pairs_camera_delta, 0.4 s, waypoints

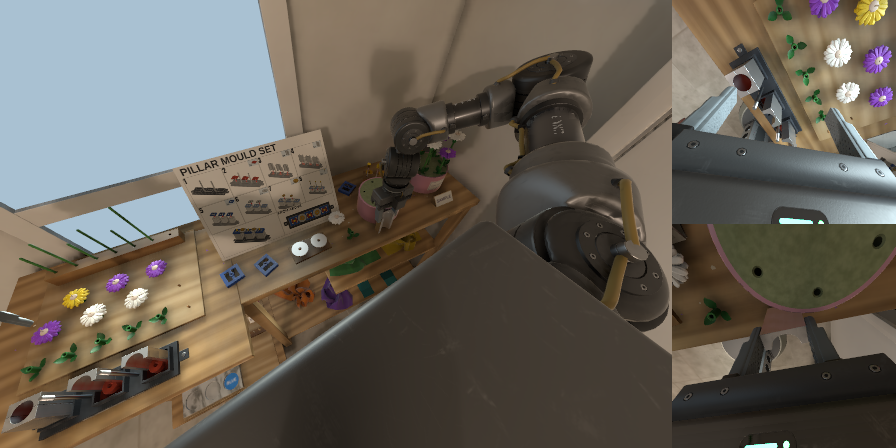R 160 -29 718, 0 59 81, 90 -36 26, 50. L -605 231 386, 0 59 81, 24 -78 57, 110. Base. Head -34 54. Camera 651, 0 -59 -81

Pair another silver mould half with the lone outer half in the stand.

R: position x=-73 y=-39 z=-109 rotation rx=+0.1 ry=-14.8 rz=-19.7 grip=-15 | L: position x=+0 y=+0 z=+0 | base forward=+0 left=+0 turn_left=+0.0
